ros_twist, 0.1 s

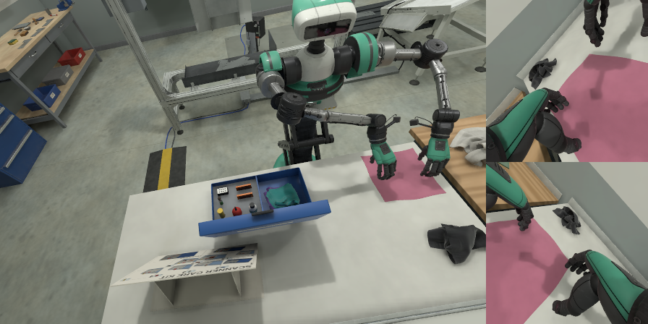R 475 168 939, 0 -2 -100, 97 26 -1, 70, tips 15 4 124, 21 89 126, 4 89 125, -12 90 121, -27 88 110. L 477 367 897, -1 0 -100, -93 36 1, 70, tips 15 -5 125, 21 -89 126, 4 -89 125, -12 -90 122, -27 -90 109. Base. Camera 974 -364 1781, -62 -4 -78, 12 98 -14

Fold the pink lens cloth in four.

right_twist: {linear: {x: -0.015, y: 0.070, z: -0.094}, angular: {x: 0.00, y: 0.00, z: 0.00}}
right_gripper: {position: 0.070}
right_thumb: {thumb_x: 0.000, thumb_y: 0.000, thumb_z: 0.000}
right_index: {index_x: 0.000, index_y: 0.000, index_z: 0.000}
right_middle: {middle_x: 0.000, middle_y: 0.000, middle_z: 0.000}
right_ring: {ring_x: 0.000, ring_y: 0.000, ring_z: 0.000}
right_little: {little_x: 0.000, little_y: 0.000, little_z: 0.000}
left_twist: {linear: {x: -0.007, y: -0.002, z: -0.014}, angular: {x: 0.00, y: 0.00, z: 0.00}}
left_gripper: {position: 0.070}
left_thumb: {thumb_x: 0.000, thumb_y: 0.000, thumb_z: 0.000}
left_index: {index_x: 0.000, index_y: 0.000, index_z: 0.000}
left_middle: {middle_x: 0.000, middle_y: 0.000, middle_z: 0.000}
left_ring: {ring_x: 0.000, ring_y: 0.000, ring_z: 0.000}
left_little: {little_x: 0.000, little_y: 0.000, little_z: 0.000}
cmd_vel: {linear: {x: 0.000, y: 0.000}, angular: {z: 0.00}}
